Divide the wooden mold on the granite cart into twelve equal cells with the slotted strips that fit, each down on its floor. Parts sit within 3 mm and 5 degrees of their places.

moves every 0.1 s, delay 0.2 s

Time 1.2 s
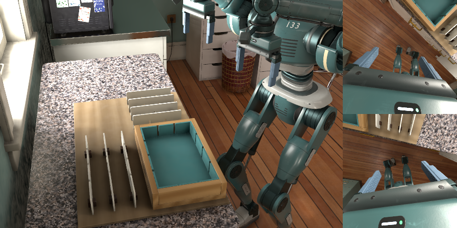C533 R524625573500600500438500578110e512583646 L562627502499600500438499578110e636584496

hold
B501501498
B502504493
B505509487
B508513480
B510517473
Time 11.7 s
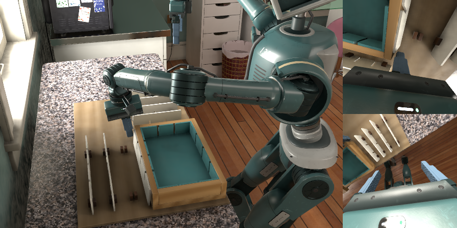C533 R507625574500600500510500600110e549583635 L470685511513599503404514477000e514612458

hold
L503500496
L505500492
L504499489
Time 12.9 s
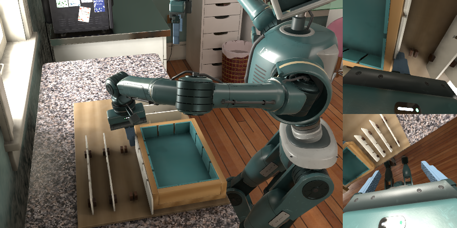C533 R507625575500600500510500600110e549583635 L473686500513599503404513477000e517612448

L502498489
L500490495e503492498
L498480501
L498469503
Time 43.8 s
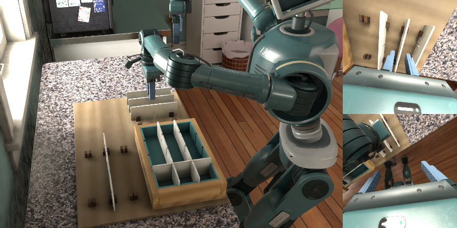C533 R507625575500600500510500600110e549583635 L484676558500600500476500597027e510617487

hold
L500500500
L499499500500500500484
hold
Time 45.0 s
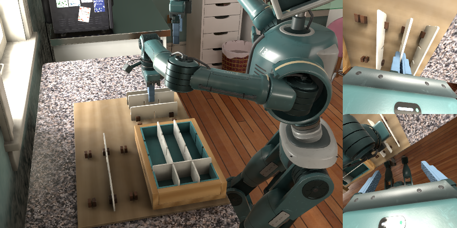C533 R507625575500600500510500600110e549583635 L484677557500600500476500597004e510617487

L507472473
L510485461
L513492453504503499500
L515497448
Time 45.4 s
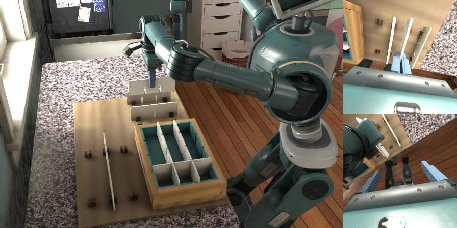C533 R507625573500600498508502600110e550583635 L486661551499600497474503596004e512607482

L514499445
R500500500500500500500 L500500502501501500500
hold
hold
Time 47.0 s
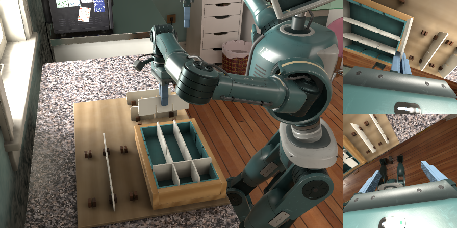C533 R516618596500600497504503600110e563588650 L498658513501599489468511594004e519605448

R507494525e515501506 L513499455504504499500
R503497512e506501503 L513502455502503499500
R500499503501500500500 L512505459501501500500
R500500500 L509505469
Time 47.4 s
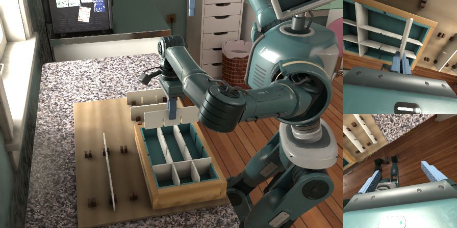C533 R520614612500600499504501600110e572591656 L504658493500600496473504596004e532610427

L505504480
L502503491
hold
L500500500
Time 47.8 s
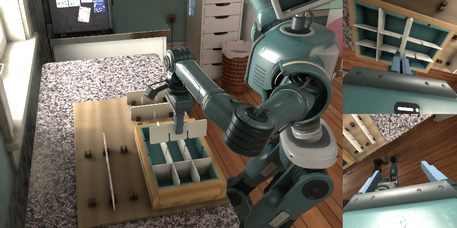C533 R520614613500600500504500600110e573591657 L508659479500600497474503596004e544614416

hold
L499500500
L498503500501501500500
L496507499502502500500
L495507498503502500500
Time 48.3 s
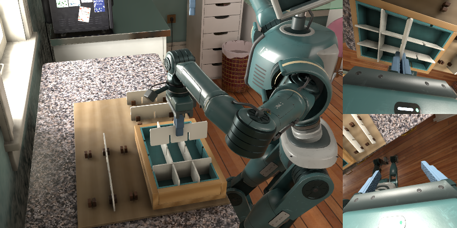C533 R520614613500600500504500600110e573591657 L508660478500600496474503596004e544615415

L496506499
L498503500501501501500
hold
hold
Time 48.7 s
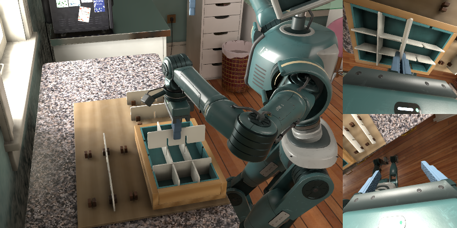C533 R520614613500600500504500600110e573591657 L507663478500600500476500597004e545617414

L500500500
L500501500
L500502500
L500504500
L501505500
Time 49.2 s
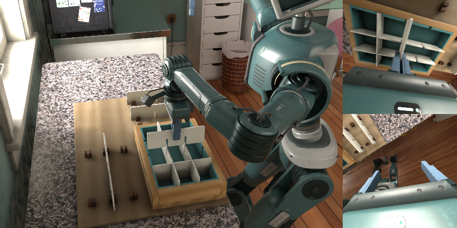C533 R520614613500600500504500600110e573591657 L507663478499600500477500597004e545617414

L501505500
L500506500
L500506500
L500506500
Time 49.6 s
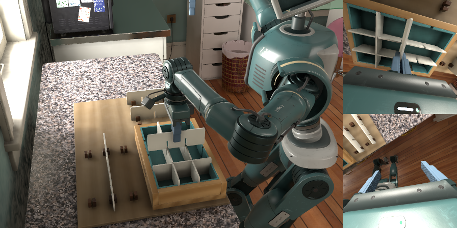C533 R520614613500600500504500600110e573591657 L507665478499600500477500597004e546617414

L500505500
L500505500
L500505500
L500506500e502498498
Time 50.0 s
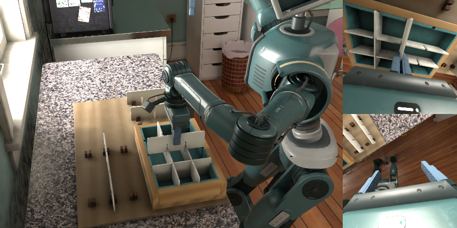C533 R520614613500600500504500600110e573591657 L507668478499600500477500597004e546618414

L500506500
L500505500
L500505500
L500505500
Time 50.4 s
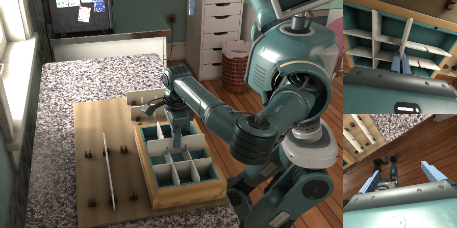C533 R520614613500600500504500600110e573590657 L507670478499600500477500597004e546618414

L500506500
L500506500
L500505500
L500505500
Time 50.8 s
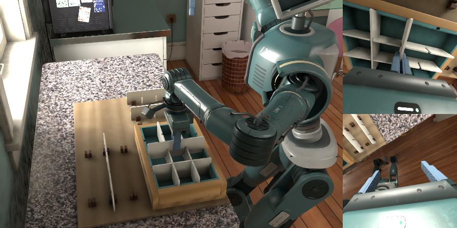C533 R520614613500600500504500600110e573591657 L507673478499600500477500597004e546619414

L501506500
L500506500
L500505500
L500505500
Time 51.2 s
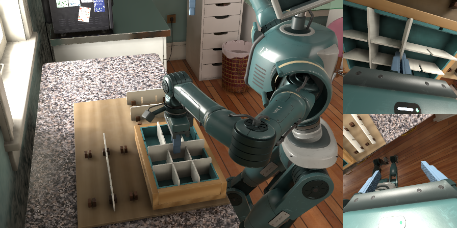C533 R520614613500600500504500600110e573591657 L507675478499600500477500597004e546620414

L501506500
L500505500
hold
L500501500
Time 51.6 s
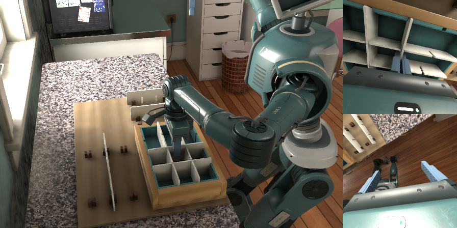C533 R520614613500600500504500600110e573591657 L507678478499600500477500597004e545621414

hold
hold
L500500500
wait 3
L500500500500500500511
hold
hold
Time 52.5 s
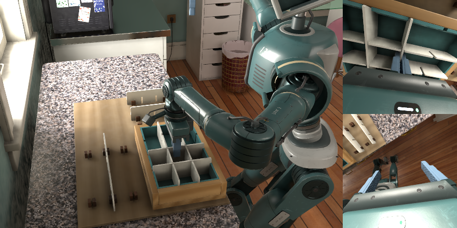C533 R520614613500600500504500600110e573591657 L507678478499600500477500597004e545621414

hold
L500499500500500500514
L500490500
L500480501
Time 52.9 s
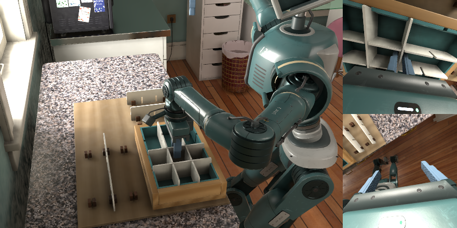C533 R520614613500600500504500600110e573591657 L507678478499600500477500597019e545621414

L498476506
L496477513
L492484527
L490493541
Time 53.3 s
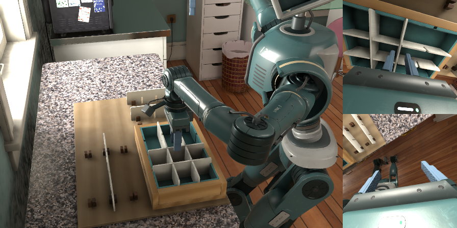C533 R520614613500600500504500600110e573591657 L506670480499600500477500597029e545619414

L488499548e464489536
L487501549e467488539
L487500549
L488500549
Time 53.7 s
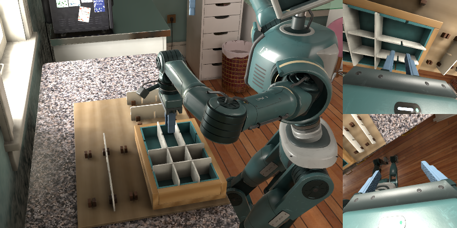C533 R520614613500600500504500600110e573590657 L501667498499600500477500597029e532614426

L488500549
L487501549
L487500548
L487500549e487497547
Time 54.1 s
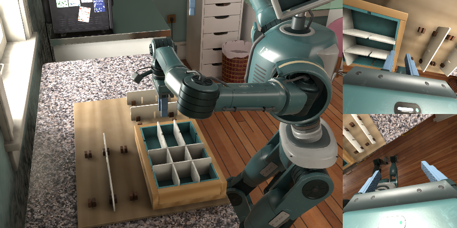C533 R520614613500600500504500600110e573590657 L495667520500600500477500597029e519611445

L487500549e490497549
R500500500 L487500548
L488500548
L487500548
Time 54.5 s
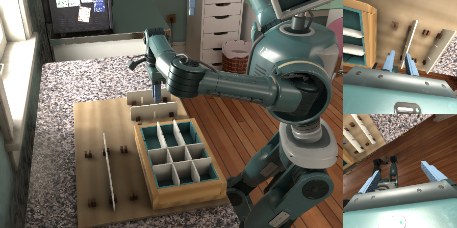C533 R520614613500600500504500600110e573590657 L489667541500600500477500597029e512611467

L487504547
L488508545
L490510535
L493510523
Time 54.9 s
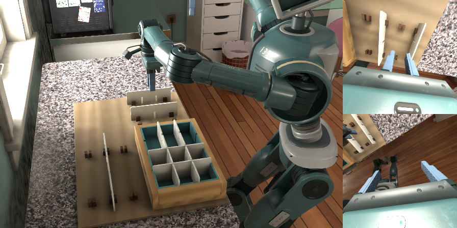C533 R520614613500600500504500600110e573590657 L484668562501600500477500597029e511613490

L496506511
hold
hold
hold
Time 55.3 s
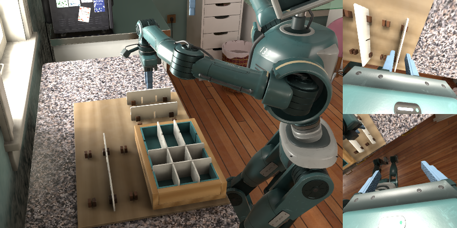C533 R520614613500600500504500600110e573590657 L481671571500600500477500597029e514617504

hold
L499512500
L498523500500500500488
L499527499
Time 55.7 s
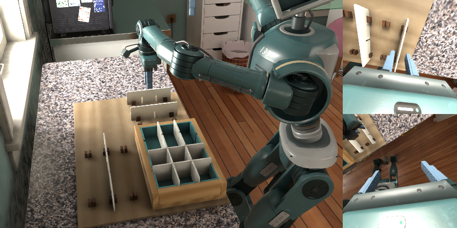C533 R520614613500600500504500600110e573590657 L481672571500600500477500597029e513616503

L500523500
L500513500
hold
hold
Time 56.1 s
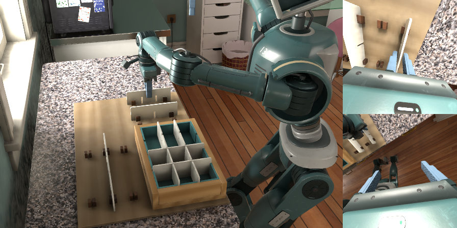C533 R520614613500600500504500600110e573590657 L481682571500600500477500597017e513622503

L500500500500500500484
hold
hold
hold
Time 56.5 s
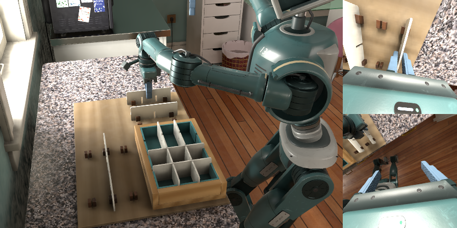C533 R520614613500600500504500600110e573590657 L481683571500600500477500597009e513622503

L500498500
L500488500
L500476500
L500463500
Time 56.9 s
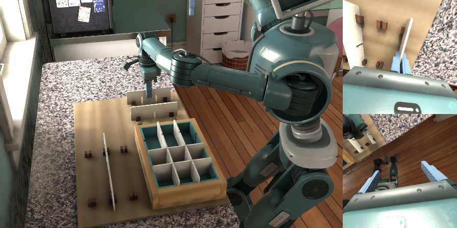C533 R520614613500600500504500600110e573590657 L481682571500600500476500597004e513622503

L500455498
L503459488
L506469476
L509483463
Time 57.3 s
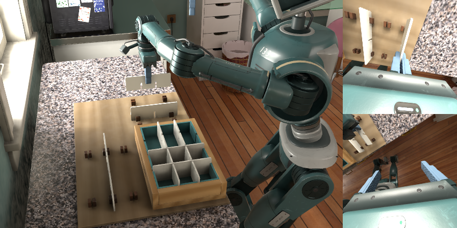C533 R520614613500600500504500600110e573590657 L481665570500600500477500597004e514615503

L512495454500500499500e494490446
L514501450
L514501450
L513500450
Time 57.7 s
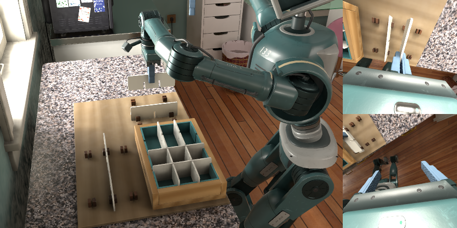C533 R520614613500600500504500600110e573591657 L486659553500600501477499597004e512608485

L513500450
L513501450
L513501450
L513501450
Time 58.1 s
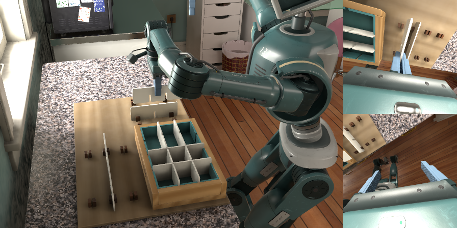C533 R520614613500600500504500600110e573591657 L492659531499600501477499597004e514608462

L513501450e521503455
L513504451e524504457
L513508455e525508460
L510509465
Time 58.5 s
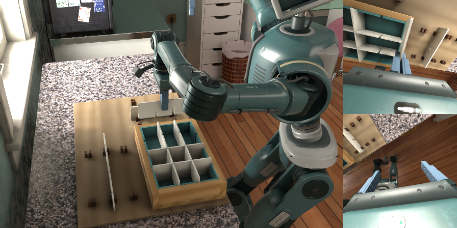C533 R520614613500600500504500600110e573590657 L498659509499600501477499597004e522609440

L506508476
L503505489499500499500
hold
hold
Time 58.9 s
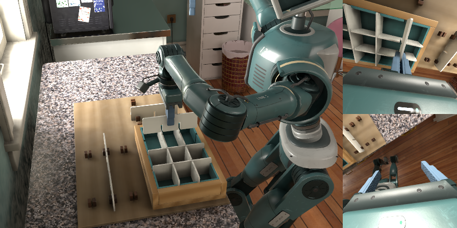C533 R520614613500600500504500600110e573590657 L502663495500600500477500597004e531613427

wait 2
L499500500
L499502500
L500504500501500500500
L500505500
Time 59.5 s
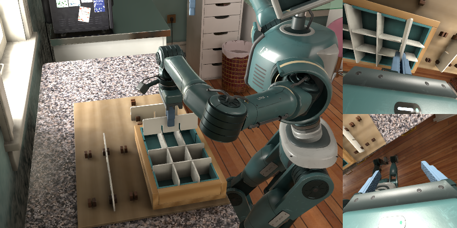C533 R520614613500600500504500600110e573590657 L502663495500600500477500597004e532613426

L500505500
L501506500
L501506500
L500506500
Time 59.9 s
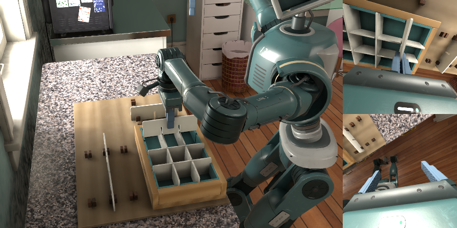C533 R520614613500600500504500600110e573590657 L502665495500600501477499597004e532614426

L500505500
L500505500
L500505500
L500506500
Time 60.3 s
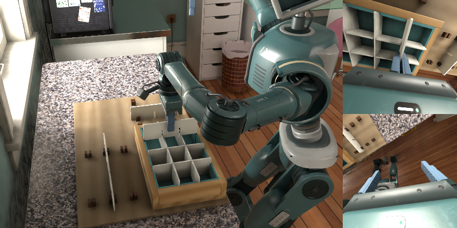C533 R520614613500600500504500600110e573590657 L502668495500600501477500597004e532615426

L500506500
L500505500
L500505500
L500506500
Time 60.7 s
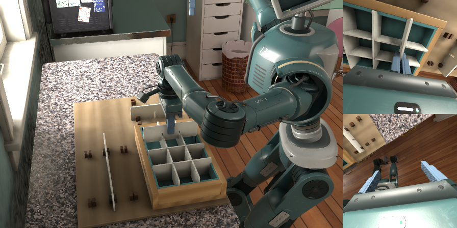C533 R520614613500600500504500600110e573590657 L502670495500600501477499597004e531616426

L500506500
L500505500
L500505500
L500506500
